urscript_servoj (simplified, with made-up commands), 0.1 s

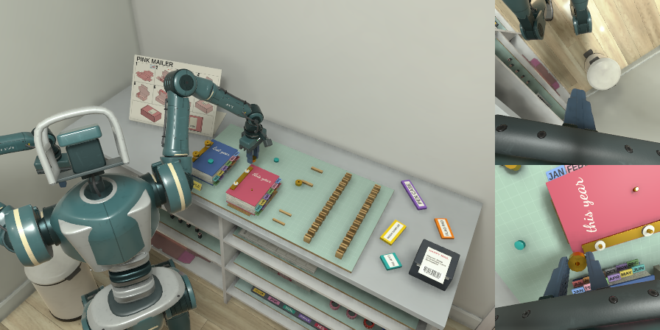R joints 145 16 103 112 -139 -51 -128, 180 -576 114, 0 0 -100, -41 91 0, 27. L joints 131 33 -112 123 -60 75 -121, 331 100 155, 0 0 -100, 34 94 0, 0. Torso joints 266. Base. Camera -882 12 1233, 64 -34 -69, -46 -89 1
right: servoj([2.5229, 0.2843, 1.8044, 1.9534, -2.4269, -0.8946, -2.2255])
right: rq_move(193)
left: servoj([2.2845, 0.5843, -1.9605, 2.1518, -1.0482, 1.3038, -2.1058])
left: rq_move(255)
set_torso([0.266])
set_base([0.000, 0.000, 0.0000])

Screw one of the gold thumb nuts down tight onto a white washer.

right: servoj([2.5576, 0.1963, 1.7958, 2.0771, -2.4240, -0.8686, -2.3781])
right: rq_move(255)
left: servoj([2.2856, 0.5851, -1.9602, 2.1536, -1.0487, 1.3033, -2.1046])
